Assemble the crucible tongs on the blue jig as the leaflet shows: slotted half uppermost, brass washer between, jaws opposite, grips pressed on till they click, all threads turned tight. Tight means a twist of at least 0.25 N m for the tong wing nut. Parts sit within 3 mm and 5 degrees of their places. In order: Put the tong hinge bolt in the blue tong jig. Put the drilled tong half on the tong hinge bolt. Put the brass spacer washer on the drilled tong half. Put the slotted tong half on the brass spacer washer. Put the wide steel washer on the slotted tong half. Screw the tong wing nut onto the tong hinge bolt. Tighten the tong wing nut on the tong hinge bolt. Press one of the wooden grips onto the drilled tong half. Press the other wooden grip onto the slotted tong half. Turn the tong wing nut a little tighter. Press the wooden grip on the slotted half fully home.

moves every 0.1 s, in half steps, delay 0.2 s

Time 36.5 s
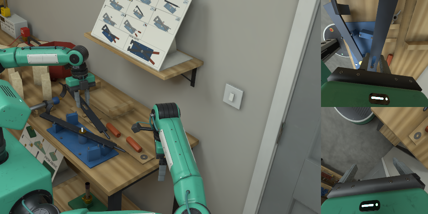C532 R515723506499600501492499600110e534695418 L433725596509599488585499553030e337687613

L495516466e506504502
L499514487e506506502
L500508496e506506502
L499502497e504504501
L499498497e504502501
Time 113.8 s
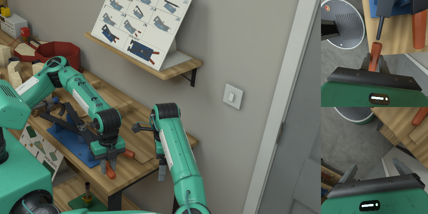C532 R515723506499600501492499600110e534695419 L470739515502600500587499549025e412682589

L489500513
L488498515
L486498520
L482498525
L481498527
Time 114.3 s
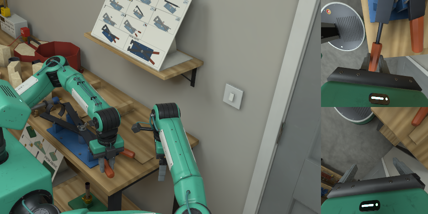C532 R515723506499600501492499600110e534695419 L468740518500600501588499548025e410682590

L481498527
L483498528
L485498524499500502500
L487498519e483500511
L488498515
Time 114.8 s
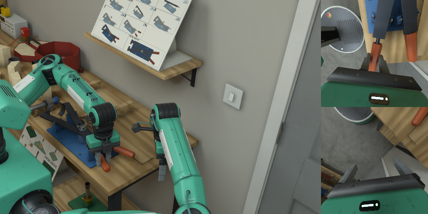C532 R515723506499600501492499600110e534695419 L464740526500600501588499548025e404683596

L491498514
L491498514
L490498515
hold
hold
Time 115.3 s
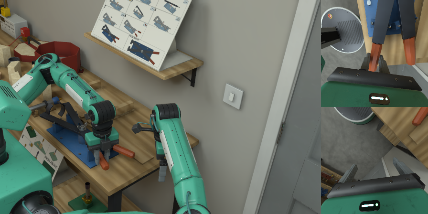C532 R515723505499600501492499600110e534695418 L462740528500600500588500548025e401683598

L497498501
L502498494
L503498493
hold
hold
hold
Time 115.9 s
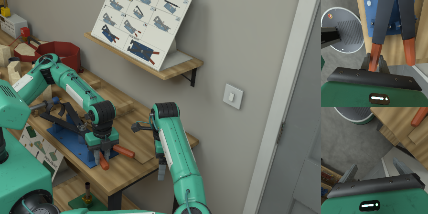C532 R514723506499600501492499600110e534695419 L463740528500600500588500548025e402683598

L498498499 B500500500
hold
hold
hold
hold
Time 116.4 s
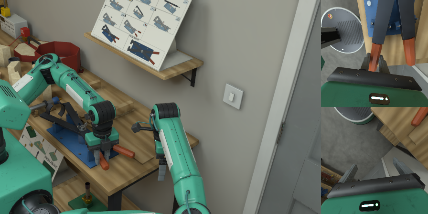C532 R514723506499600501492499600110e534695419 L463740528500600500588500548025e402683598

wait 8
L498498499500500500517
hold
hold
hold
L497492501
L497478501
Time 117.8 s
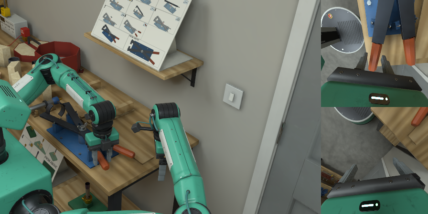C532 R514723506499600501492499600110e534695419 L463740527500600500588500548042e402683598

L498464499
L499456497
L505454491501500498528
L515454482
L523456472
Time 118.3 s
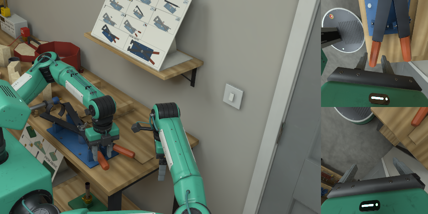C532 R514723506499600501492499600110e534695419 L463733527500600500588500548042e401681597

L530454466e529474462
L526456469e527474463
L519464477e521482472
L512476485
L504490495500500500500
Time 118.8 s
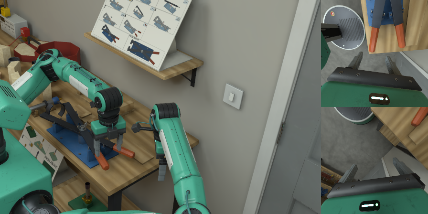C532 R515723506499600501492499600110e534695419 L469721520500600501588500548070e407674589

L498498499
hold
hold
R498498499500500500460 L488500515500512500466
R496498500500500500460 L477502534500524500500
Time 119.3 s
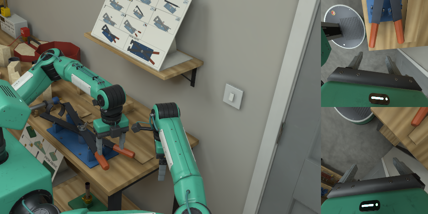C532 R514723506499600501492499600110e534695419 L471718519500600501588500548070e409673586

R482504502500496500460 L462504556498538499500
R467510503500490500460 L451506575498552499500e443536560
R447520504500484500460 L439506590500564500500e428542567
R429528508501480498462 L433504599500570500500e418550570
R411534510501474498500 L431508605500572500500e406542563
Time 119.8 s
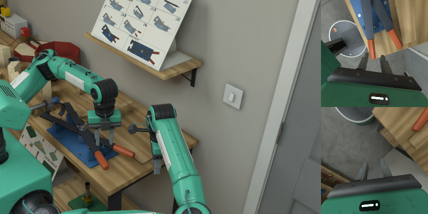C532 R510725506499600501487499599027e534695420 L463720532500600500599500516036e400678596

R400540512500470500500 L430510606500574500500e392528554
R396542510499468502500 L432508603500574500500e396532544
R400540510500470500500 L436506598500570500500e394520533
R414532513500476500500 L446508582502560501500e411516522
R431524515500482500500 L455510562502546501500e434522516
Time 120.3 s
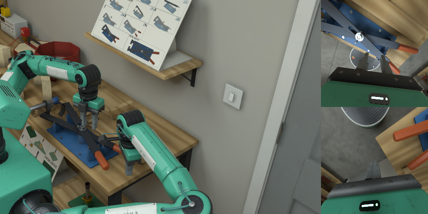C532 R485736509500600501462499592000e535695430 L445722560501600499587499450036e374688612

R453516519499488502500 L473520539500530500500
R471506521501494503500 L487526519500516500500
R485500518 L496522505
R492498510 L498512499
R497498503500500500500 L499504497
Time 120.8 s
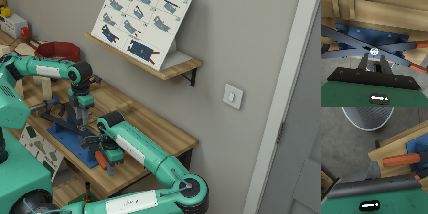C532 R471741514500600501451499587000e534695445 L437727573501600499567499426036e357694616

hold
R498500499 L501500498
hold
hold
L498498499
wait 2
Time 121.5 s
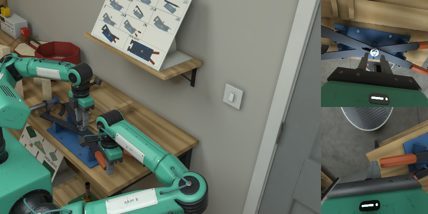C532 R471741515500600501451499587000e533695447 L437729573501600500568499426036e357695617

R500498500
hold
L499498497
L500498496
hold
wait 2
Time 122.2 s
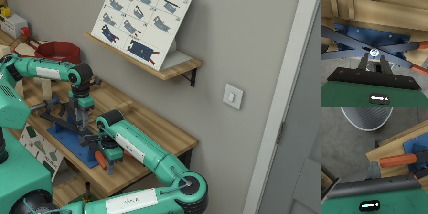C532 R471741515500600501451499587000e533695447 L437729573501600500567499426036e357695617

L501508498
L501520498
L499524497
L499520497
L499512497
R499498497 L498506499502500501474
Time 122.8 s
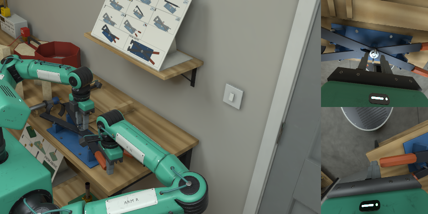C532 R471741515500600501451499587000e533695447 L437733573501600500568499426036e357697617

hold
hold
hold
L501498496500496500500
L501498496501468498500
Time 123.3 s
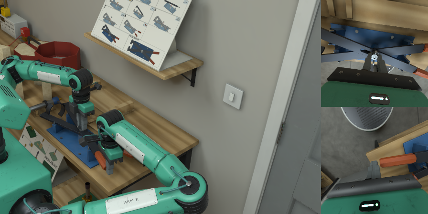C532 R471740515500600501451499587000e533695447 L437734573500600500568500426018e357698617

L501498496499436497500e494488498
L500498496498414499500
L500498496498402499500e496478494
L501498496500396500500
L501498496500394500500
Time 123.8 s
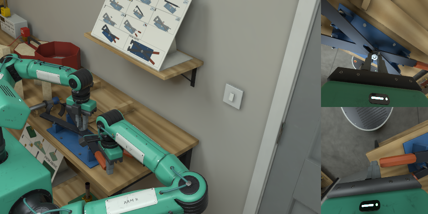C532 R471740515500600501451499587000e533695447 L437734573501600500594499467018e356696617

L501498496500394500500e498480495
L499498497500396500500
L499498497501406498500
L500498496500422500500e498484495
L500498496500452500500
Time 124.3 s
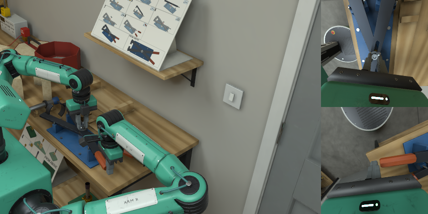C532 R471741515500600500451499587000e533695447 L437734573501600500581499558018e355690615

hold
hold
hold
R496498499
R494496500
R491496501501500498500
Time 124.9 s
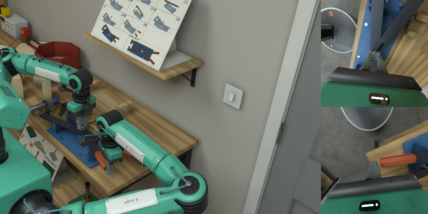C532 R471740515500600500451499587000e533695447 L437734573501600501561499580018e354688615

R490498503
R492498504
R495498502
R497498503
R496498505
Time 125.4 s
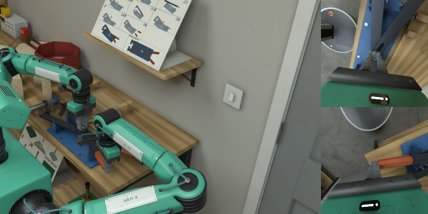C532 R469740516500600501451500587000e533694449 L437734573501600501561499580018e354688615

R496498505502500501500
R496498505
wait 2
L499498497498466499500
R496498505504500501500 L499498497498430499500
L499498497499404497500e496478492
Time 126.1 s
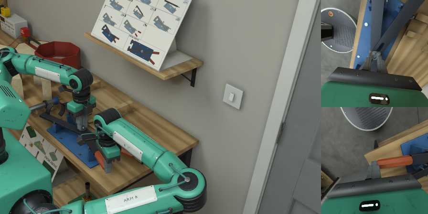C532 R469740517500600500451500587000e532694450 L437734573500600501561499580018e354688615

L499498497500394500500
L499498497500388500500
R496498500 L500498496498388499500e497476490
L500498496498398499500
R495498502 L498498495498414499500
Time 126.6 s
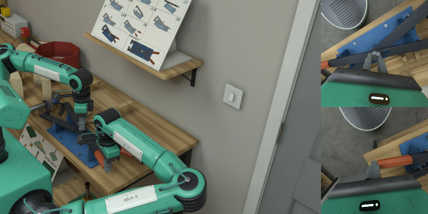C532 R468740517500600502451499587000e532694450 L437734573501600501479499598018e353683613

R496498505 L500498496498450499500
hold
L500498496498498499500
hold
hold
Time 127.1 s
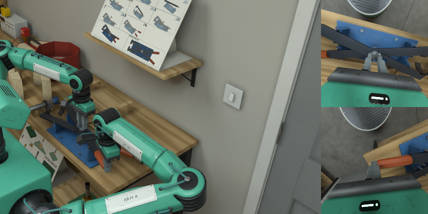C532 R468740518500600501451499587000e532694451 L437734573500600501427500568018e352679611

R495498502 L500498496498536499500e502504501
R496498500 L501498498498574499500
R498498499 L501498498498598499500
L499498497500612500500e506528513
L499498497501618498500
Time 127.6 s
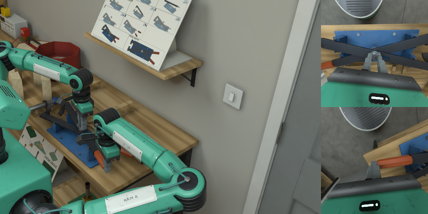C532 R468740517500600501451499587000e532694451 L437734573500600500453500588017e352680612

L499500497500618500500e507524509
L498500499500616500500
L498498499500618500500
L498498499500616500500e508524507
L498498499500618500500
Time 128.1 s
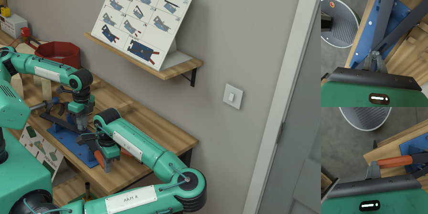C532 R468740517500600502451498587000e532694450 L437734573501600500556500583017e354687614

L498500499501616498500
L500500500501616498500e506524507
L500500500501618498500
L500500500501614498500
L501500498501600498500e507516503
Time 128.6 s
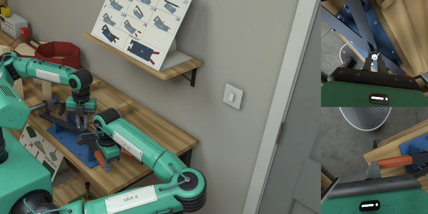C532 R468740517500600502451499587000e532694450 L437734573501600499599499489017e355694616

L501500498501578498500
L499500497500554500500
L501498498500534500500
L501498498500526500500
L499498497501524498500
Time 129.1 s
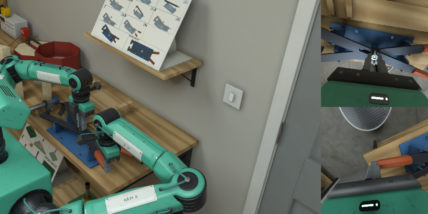C532 R468740517500600502451499587000e532694450 L437734573501600499567499425018e356698617

L499498497501524498500
L499500497500526500500
L499500497500542500500
L499500497500560500500e504508501
L499500497500568500500
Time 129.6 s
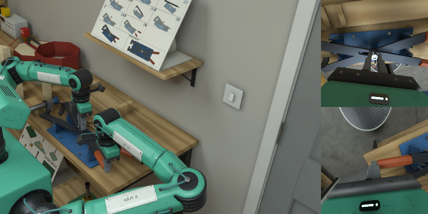C532 R468740517500600502451499587000e532694450 L437734573501600500546499411017e357699618

R498498499 L498498499500492500500
hold
hold
hold
hold
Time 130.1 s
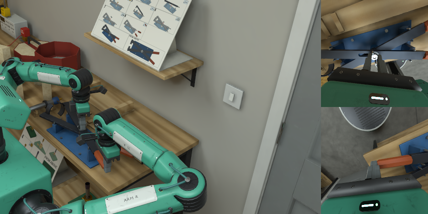C532 R468740517500600502451498587000e532694450 L437734573501600500534499406017e358700618

L499498497500508500500
L499498497500518500500
L499498497500524500500
L499498497500524500500
L500498500501520498500
L501498498501514498500
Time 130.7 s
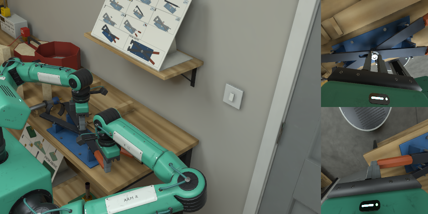C532 R468740517500600502451498587000e532694450 L437734573501600500522500403017e358701618

L499498497500510500500
L499498497500510500500
L498498499500500500500
L498498499500496500500
hold
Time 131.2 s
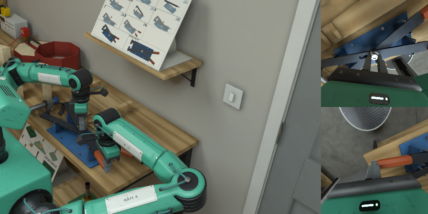C532 R468740517500600502451498587000e532694450 L437734573501600500514500401018e358702618

hold
hold
R509496482 L499498497500500500518
R517492466500500500540 L499496497
R524474453500500500540 L499484497
R524452452500500500540 L498470499
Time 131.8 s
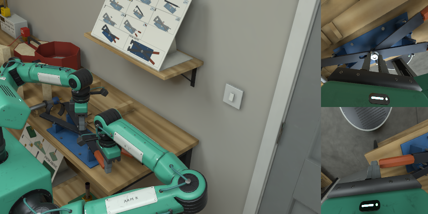C532 R470740515500600502451498587000e533694449 L437734573501600500515500401032e358702618

R523434455500500500538 L495458496e498466493
R519428460 L491454490500500500534e491452490
R514438469 L480452480e486456491
R510458480 L469456469
R505478491 L462454464
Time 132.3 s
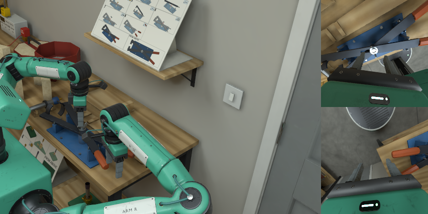C532 R476725504500600502451498587070e534691434 L436725572501600500515500401067e357695617

L463454463e483462489
L469460469e478452485
L478472479e485466488
L489486489
hold
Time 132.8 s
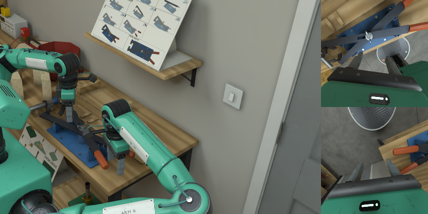C532 R477721502500600502451498587070e533689431 L427714563501600500515500401070e353685614

hold
L499498497
hold
hold
hold
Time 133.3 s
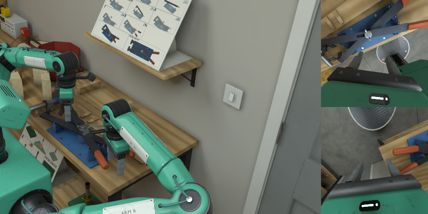C532 R477721502500600502451498587070e533689431 L426713562501600500515500401070e352683613

hold
hold
hold
hold
hold
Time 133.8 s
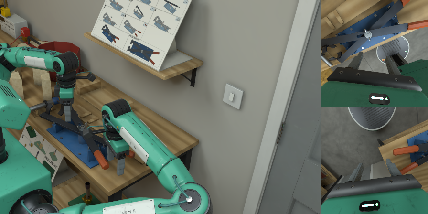C532 R477721502500600502451498587070e533689431 L426713562501600500515500401070e352683613

done
